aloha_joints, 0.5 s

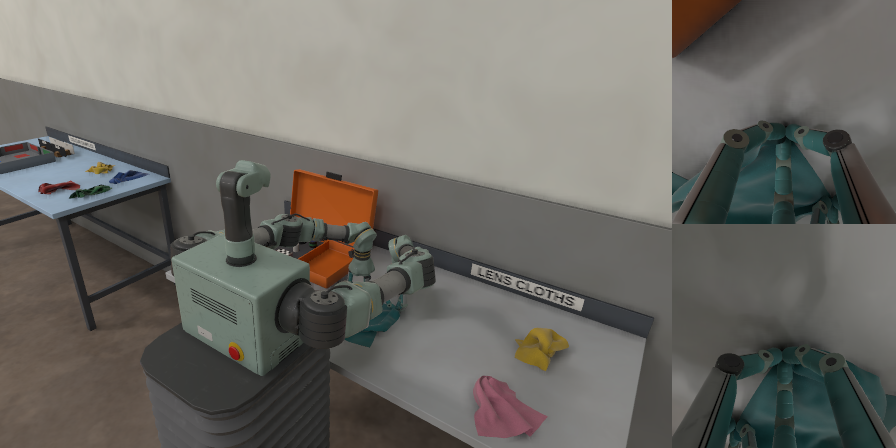R joints 85 11 -107 54 -108 86 19, 626 -104 14, 0 0 -100, -100 4 0, 3, tips 0 -11 145, 9 1 144, -7 5 144. L joints 82 3 -100 43 -116 92 12, 632 51 14, 0 0 -100, 100 -3 0, 3, tips 0 11 145, 9 -2 144, -8 -5 145. Torso joints 369. Base. Camera -569 -685 966, 74 52 -43, 58 -81 1
[1.425, 0.050, -1.739, 0.750, -2.020, 1.601, 0.202, 0.02, 0.000, 0.011, 0.145, 0.009, -0.002, 0.144, -0.008, -0.005, 0.145, 1.483, 0.199, -1.864, 0.935, -1.891, 1.498, 0.333, 0.02, 0.000, -0.011, 0.145, 0.009, 0.001, 0.144, -0.007, 0.005, 0.144, 0.369, 0.000, 0.000, 0.000]

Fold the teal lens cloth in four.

[1.422, 0.047, -1.740, 0.716, -2.014, 1.601, 0.171, 0.24, 0.000, 0.025, 0.147, 0.021, -0.012, 0.147, -0.025, -0.014, 0.147, 1.481, 0.201, -1.865, 0.908, -1.884, 1.500, 0.304, 0.23, 0.000, -0.023, 0.147, 0.022, 0.013, 0.147, -0.022, 0.012, 0.147, 0.369, 0.000, 0.000, 0.000]
